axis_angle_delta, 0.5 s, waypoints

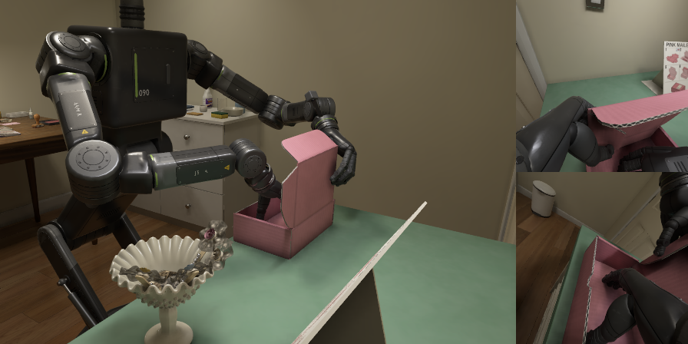R 465 7 796, 1 2 -100, 35 94 2, 96, tips 15 -8 123, 21 104 124, 4 104 125, -13 105 121, -28 103 103. L 564 88 921, -3 -64 -77, -100 4 0, 25, tips 13 -16 124, 21 -57 125, 4 -56 126, -13 -60 121, -28 -56 109. Base. Camera 883 -808 1209, -48 83 -29, 86 51 3

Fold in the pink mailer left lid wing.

right position: -0.3 -0.4 -1.0; rotation: -0.74 0.66 -0.10 2.1; gripper: 8.2; thumb: 0.1 0.2 0.1; index: 0.0 0.0 0.0; middle: -0.1 -0.8 0.2; ring: 0.0 0.0 0.0
left position: 0.2 -0.3 0.0; rotation: 0.21 0.25 0.95 0.3; gripper: 0.0; thumb: 0.4 -2.9 -0.7; index: -0.1 1.3 -0.5; middle: 0.1 0.4 -0.3; ring: 0.1 0.2 -0.1; little: 0.1 0.2 0.0
base: 0.0 0.0 0.0
